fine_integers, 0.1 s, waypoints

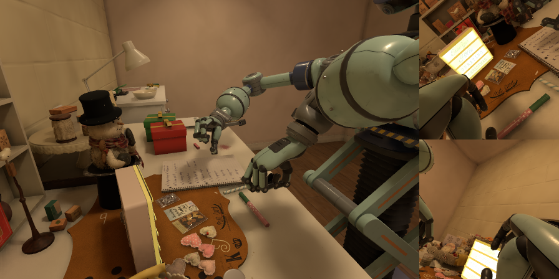R 544 -86 132, 28 76 -58, 43 44 79, 20, tips 17 22 106, 17 71 108, 6 43 74, -10 40 66. L 440 79 80, 0 1 -100, -100 -3 0, 17, tips 17 -24 106, 17 -70 108, 6 -44 74, -10 -40 66. Camera 646 493 379, -17 -92 -35, -98 19 -3
54357,-8603,13150,8260,26284,14174,1978,1689,2237,10643,1681,7107,10792,622,4324,7414,-1006,4005,6567,44029,7902,7997,-22482,21909,96,1735,1702,-2432,10649,1687,-6967,10789,640,-4367,7436,-1013,-4022,6625

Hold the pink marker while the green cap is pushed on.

54437,-8594,13124,8122,26359,14209,2000,1682,2239,10643,1677,7114,10789,622,4325,7426,-1008,4047,6491,43589,8611,9528,-22643,21738,191,1733,1692,-2447,10601,1704,-6980,10757,640,-4384,7419,-1012,-4022,6635
